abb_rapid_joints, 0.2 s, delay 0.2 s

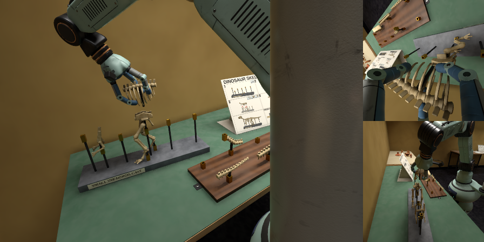R joints -32 29 69 -29 97 -2, 474 165 284, -5 -54 -84, 79 49 -37, 56, tips 0 -35 146, 29 18 146, -34 19 147. Torso joints 284. Base. Camera -91 310 408, 82 -43 -39, -50 -86 -9
MoveAbsJ [-32.2,29.4,69.4,-29.4,96.5,-2.0], vmax, fine, tool0;
g_MoveTo 56.5;
Set_thumb [0.0,-35.3,146.1];
Set_index [29.2,18.2,146.4];
Set_middle [-34.0,19.1,146.6];
Set_torso [283.8];
Set_base [0.0,0.0,0.0];

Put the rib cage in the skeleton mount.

MoveAbsJ [-39.0,37.3,62.8,-32.5,92.1,-9.0], vmax, fine, tool0;
g_MoveTo 41.5;
Set_thumb [0.0,-25.9,144.2];
Set_index [21.9,15.8,144.9];
Set_middle [-20.6,8.5,142.4];
Set_base [0.0,-0.1,0.0];
